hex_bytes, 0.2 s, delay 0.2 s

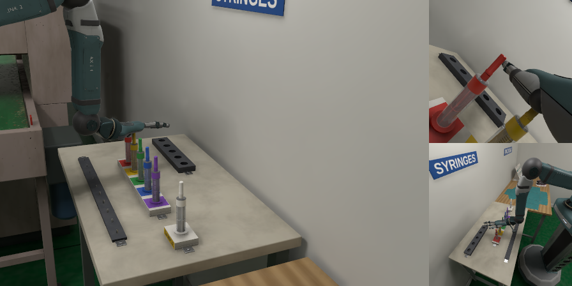R -211 515 1328, 35 88 31, 66 -47 58, 28, tips 56 104 74, 26 141 100, 4 153 102. Base. Camera 597, 1 34 94, 100 -3 0

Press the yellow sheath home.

7F87EE818800800800B44800800800800800800800800800800800800
